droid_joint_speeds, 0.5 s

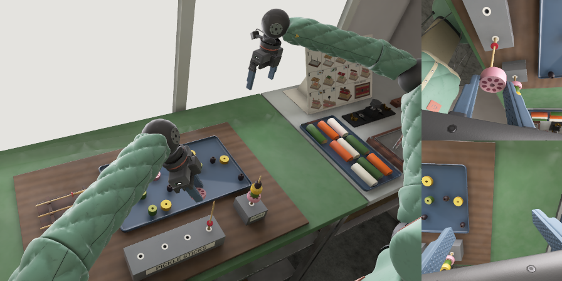R joints 131 50 -112 95 -64 98 -138, 762 -337 1198, 0 0 -100, 0 -100 0, 110. L joints 130 48 -114 117 144 -76 104, 576 116 1111, -34 -36 -87, 72 -69 0, 35. Torso joints 542. Base. Camera 208 533 1809, 48 -56 -67, -68 -72 12

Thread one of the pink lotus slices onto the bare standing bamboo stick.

[0.00, 0.00, 0.00, 0.00, 0.00, 0.00, 0.00, 0.00, 0.02, -0.06, 0.01, 0.12, 0.01, 0.14, 0.11, 0.69, 0.001, 0.000, 0.000, 0.000]
